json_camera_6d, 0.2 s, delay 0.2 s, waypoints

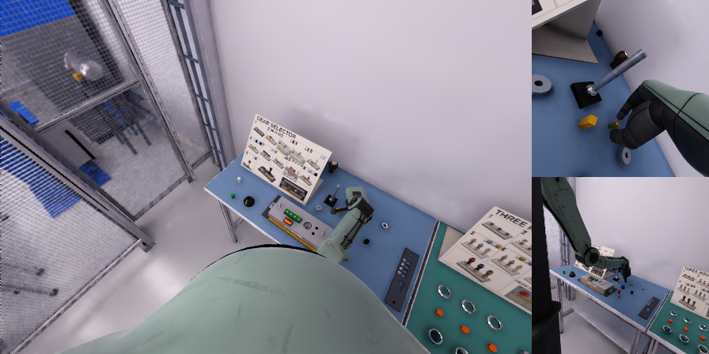R 410 132 1048, 27 52 81, 16 -86 49, 12, tips 20 34 149, 20 78 150, 8 52 89, -13 48 79. Base. Camera 1813, 0 -58 -81
{"arm": {"position": [0.410, 0.132, 1.048], "rotation": [-0.950, 0.001, 0.312, 0.160, -0.856, 0.491], "gripper": 0.012, "thumb": [0.020, 0.034, 0.149], "index": [0.020, 0.078, 0.150], "middle": [0.008, 0.052, 0.089], "ring": [-0.013, 0.048, 0.079]}, "base": [0.000, 0.000, 0.000]}

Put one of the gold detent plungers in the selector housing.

{"arm": {"position": [0.409, 0.133, 1.050], "rotation": [-0.951, 0.002, 0.308, 0.158, -0.857, 0.491], "gripper": 0.013, "thumb": [0.019, 0.033, 0.149], "index": [0.021, 0.079, 0.150], "middle": [0.008, 0.053, 0.089], "ring": [-0.013, 0.048, 0.079]}, "base": [0.000, 0.000, 0.000]}
